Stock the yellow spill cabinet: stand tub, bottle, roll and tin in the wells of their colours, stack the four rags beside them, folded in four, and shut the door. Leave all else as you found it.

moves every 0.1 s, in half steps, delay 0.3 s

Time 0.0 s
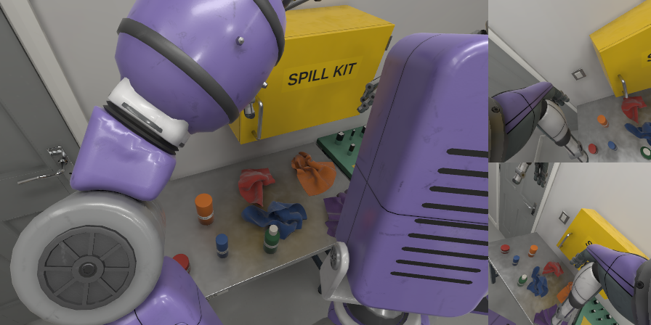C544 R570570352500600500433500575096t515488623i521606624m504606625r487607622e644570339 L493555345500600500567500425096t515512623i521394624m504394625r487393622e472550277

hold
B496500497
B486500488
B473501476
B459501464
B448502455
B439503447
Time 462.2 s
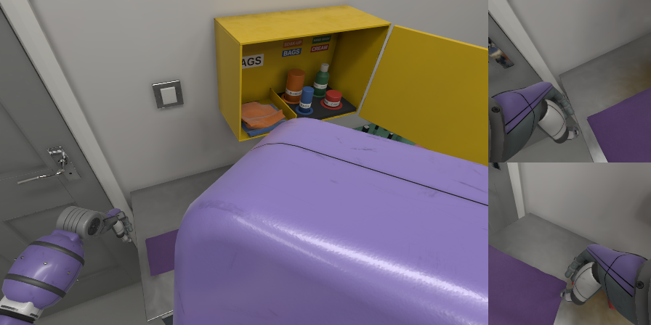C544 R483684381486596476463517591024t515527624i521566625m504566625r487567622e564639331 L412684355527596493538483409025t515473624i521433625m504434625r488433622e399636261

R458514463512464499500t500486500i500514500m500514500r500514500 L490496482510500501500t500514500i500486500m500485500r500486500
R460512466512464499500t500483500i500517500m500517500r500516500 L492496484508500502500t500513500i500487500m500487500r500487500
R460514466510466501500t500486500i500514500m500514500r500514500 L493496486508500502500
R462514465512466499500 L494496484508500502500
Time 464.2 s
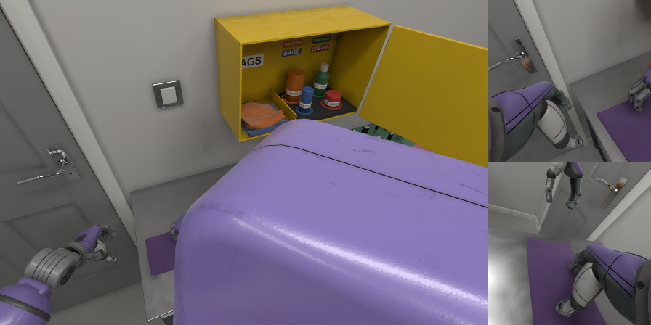C544 R457701359499600498406499535068t515505624i521588625m504588625r487589622e551647329 L405681342524595521538511408058t515490624i521417625m504417625r487416622e389636234

hold
hold
R502504499500514500500
R502504499500528500500
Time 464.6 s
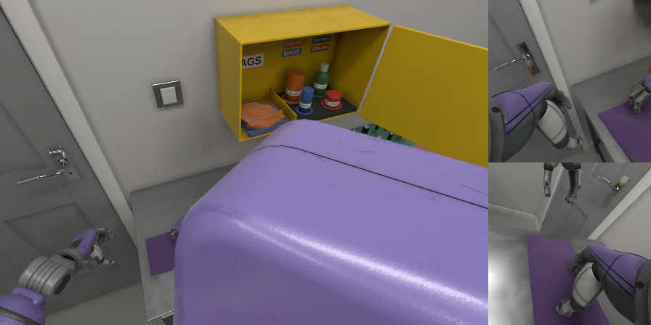C544 R457702359498600498406499535068t515505624i521588625m504588625r487589622e551647328 L405681341524594524538514409058t515490624i521417625m504417625r487416622e389635233

R503504498500534500500m499500500
R503504498500536500500
R503504498500536500500
R502504499500534500500m500500501
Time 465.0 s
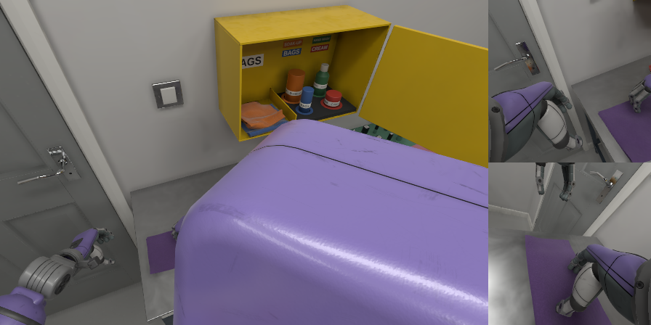C544 R457702359498600499412499548068t514505624i521588625m504588625r487589622e551649327 L405681341524594524538514408058t515490624i521417625m504417625r487416622e389636233

R502504499500534500500
R503504498499536498500e490510492
R504504499499536498500t501500500
R504504499500536500500
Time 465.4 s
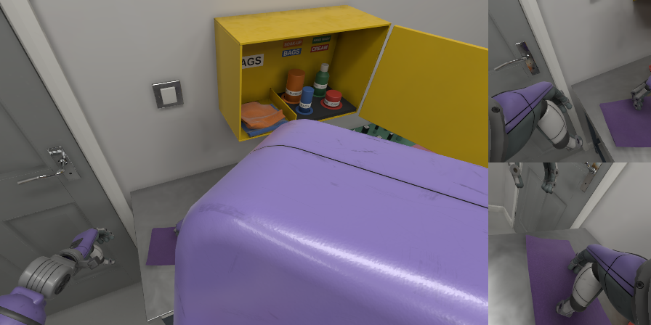C544 R457702359497600499426498568068t514505624i521588625m504588625r487589622e550653325 L405681341524594524538514408058t515490624i521417625m504417625r487416622e389636233

R503504498500536500500
R503504498499536498500
R502504499499534498500
R504504499499536498500
